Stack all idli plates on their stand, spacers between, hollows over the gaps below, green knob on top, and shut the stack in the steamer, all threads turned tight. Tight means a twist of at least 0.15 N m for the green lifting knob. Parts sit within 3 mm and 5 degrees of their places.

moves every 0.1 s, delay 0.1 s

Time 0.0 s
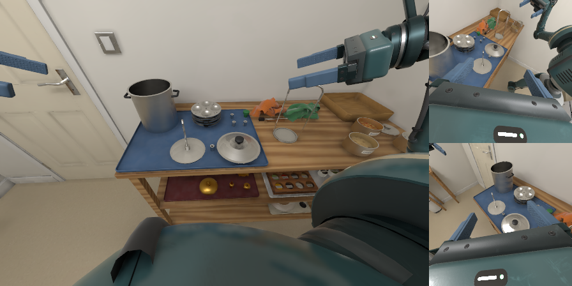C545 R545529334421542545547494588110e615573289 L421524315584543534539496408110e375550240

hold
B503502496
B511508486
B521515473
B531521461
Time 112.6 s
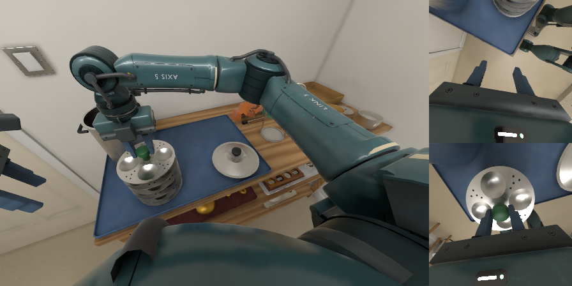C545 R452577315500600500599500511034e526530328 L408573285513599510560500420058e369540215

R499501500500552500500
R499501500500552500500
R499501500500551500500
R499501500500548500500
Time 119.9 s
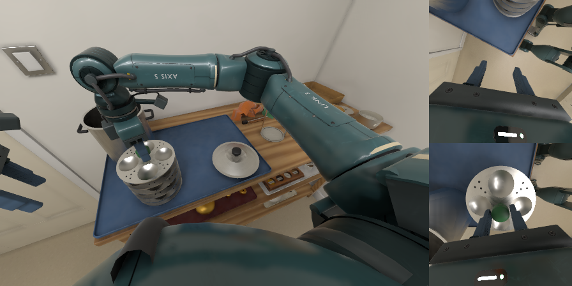C545 R452577315500600500569500428045e526529328 L408573285513599510560500420058e370540215

R500500500500450500500
R500500500500448500500
R500500500500448500500
R500500500500448500500
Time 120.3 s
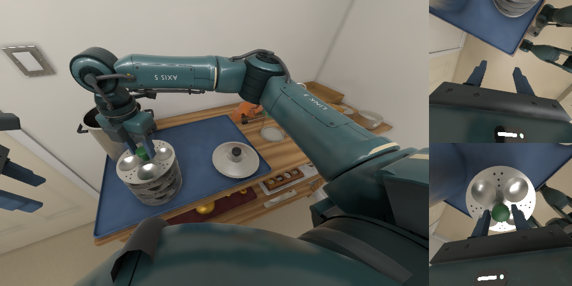C545 R452577314500600500600500497045e526530328 L408573285513599510560500420058e370540215

R500500500500448500500
R500500500500448500500
R500500500500448500500
R500500500500448500500
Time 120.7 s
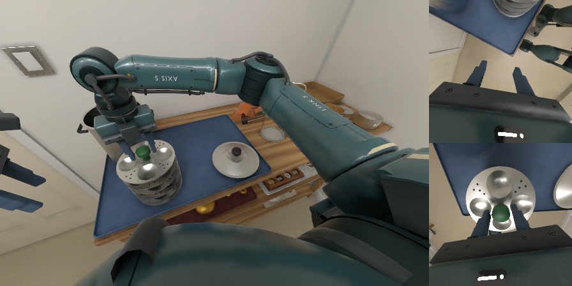C545 R452577315500600500573500569045e526531328 L408573285513599510560500420058e370540215

R500501500500448500500
R500501500500449500500
R500500500500449500500
R500499500500448500500
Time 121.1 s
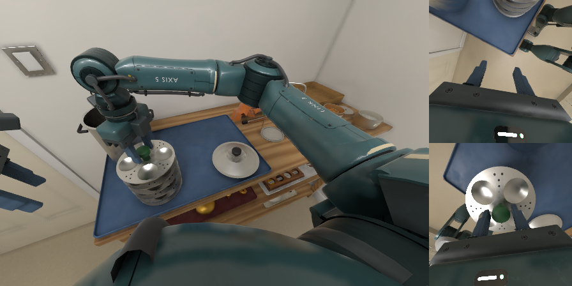C545 R452577314500600500503500600045e526532328 L408573285513599510560500420058e370540215

R500500500500448500500
R500500500500449500500
R500500500500449500500
R500500500500448500500
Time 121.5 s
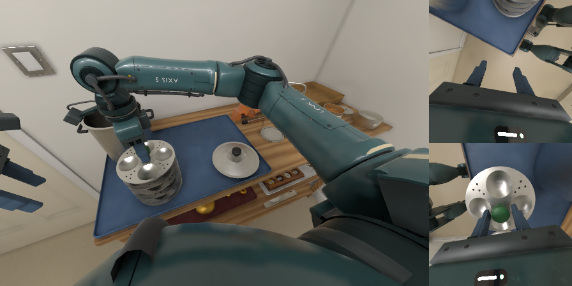C545 R452577315500600500431500572045e526533328 L408573285513599510560500420058e370540215

R500500500500448500500
R500500500500448500500
R500500500500448499500
R500500500500448499500
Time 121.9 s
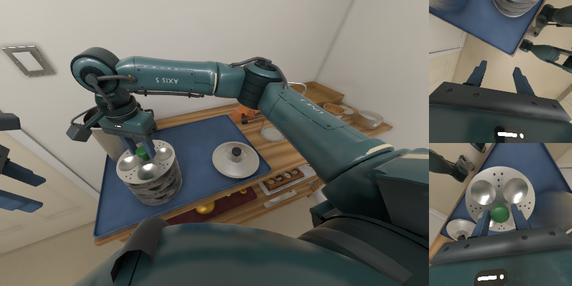C545 R452577314500600500400500502045e526534328 L408573285513599510560500420058e370540215

R500500500500449500500
R500500501500448500500
R500500501500448500500
R500500500500448500500
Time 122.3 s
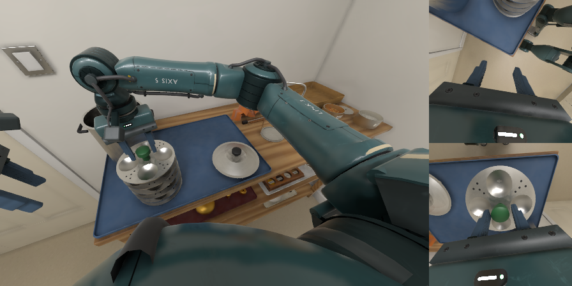C545 R452577315500600500428500430045e526534328 L408573285513599510560500420058e370540215

R500500500500448500500
R500500500500455500460
R500500500500493500460
R500500500500531500460
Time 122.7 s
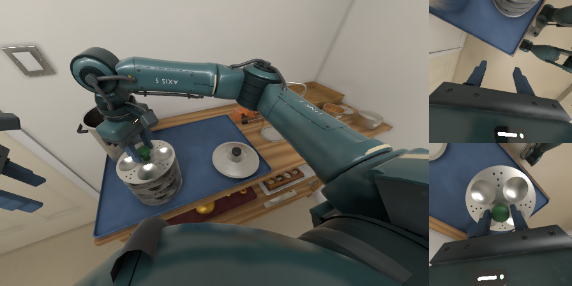C545 R452577315500600500476500403037e526534328 L408573285513599510560500420058e370540215

R500500500500549500490
R500500499500552500490
R500500499500552500490
R500500499500552500490
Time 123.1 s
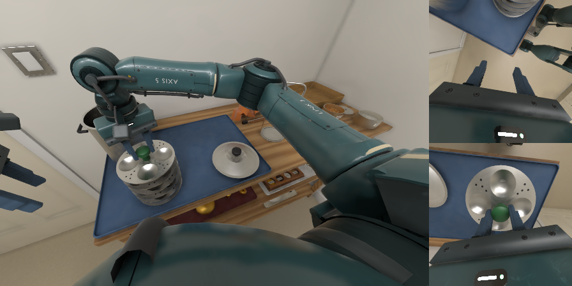C545 R452577315500600500413500450034e526534328 L408573285513599510560500420058e370540215

R500500499500552500500
R500500499500552500500
R500500499500552500500
R500500499500551500500
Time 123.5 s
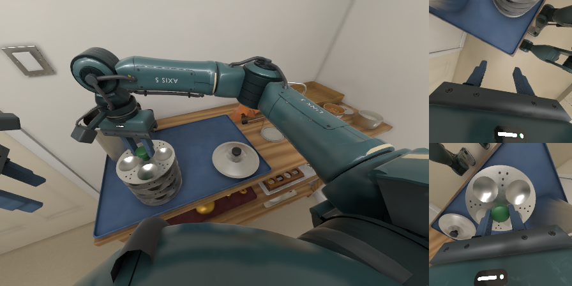C545 R452577315500600500404500527034e526533328 L408573285513599510560500420058e370540215

R499500499500552500500
R499500499500552500500
R499500499501551500500
R499500499501552500500
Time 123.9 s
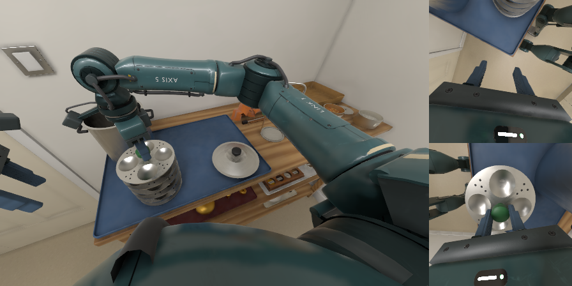C545 R452577315500600500451500587034e526532328 L408573285513599510560500420058e369540215

R499500500501552500500e500502500
R499501500501552500500
R499500500501552500500
R499500500501552500500
